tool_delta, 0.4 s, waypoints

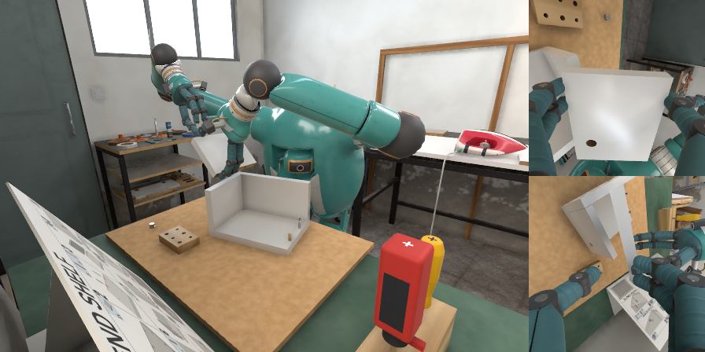R -184 101 755, 43 76 -49, 45 -65 -61, 36, tips 0 -27 146, 12 26 146, -12 26 146. L -128 162 665, -53 71 47, -52 -71 47, 104, tips 0 60 146, 12 -60 147, -12 -60 147. Base. Camera 391, -1 32 95, 100 3 0

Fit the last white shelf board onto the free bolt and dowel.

R518518523492509483500t500500500i500500500m500500500 L500501500500500500485t500472500i500523502m500523501 B500500500
